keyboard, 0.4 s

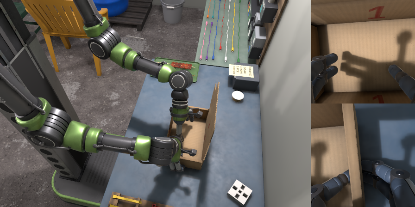R 62 885 379, 24 97 -9, -23 -4 -97, 3, tips 0 -17 142, 12 4 144, -12 3 144. L 94 862 531, 23 97 -3, -37 6 -93, 84, tips 0 51 145, 12 -50 147, -12 -50 147. Base. Camera 1684, -3 79 61, 100 4 0

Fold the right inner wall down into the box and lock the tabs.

R> x3 B 66 -3 0.0
